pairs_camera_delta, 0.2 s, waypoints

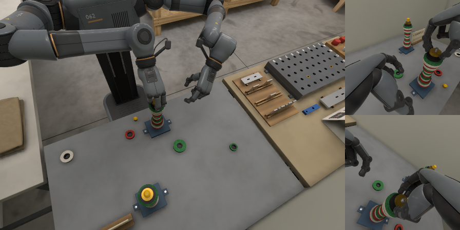R -56 -55 638, -6 50 87, 34 83 -45, 31, tips 16 22 123, 26 69 125, 6 71 125, -14 42 56. L 60 -91 705, -62 35 70, -5 -91 42, 39, tips 17 -8 116, 27 -84 117, 6 -43 75, -13 -40 66. Camera 1555, 6 -49 -87

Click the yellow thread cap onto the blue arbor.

R: position x=-2 y=+0 z=+1 rotation rx=+1.5 ry=-12.1 rz=-21.2 grip=+4 thumb thumb_x=+0 thumb_y=-2 thumb_z=+0 index index_x=+0 index_y=+2 index_z=+0 middle middle_x=+0 middle_y=+2 middle_z=+0 ring ring_x=+0 ring_y=-1 ring_z=+1 | L: position x=+0 y=+0 z=+0 rotation rx=+0.0 ry=+0.0 rz=-0.1 grip=-1 thumb thumb_x=+0 thumb_y=+0 thumb_z=+0 index index_x=+0 index_y=+0 index_z=+0 middle middle_x=+0 middle_y=+0 middle_z=+0 ring ring_x=+0 ring_y=+0 ring_z=+0
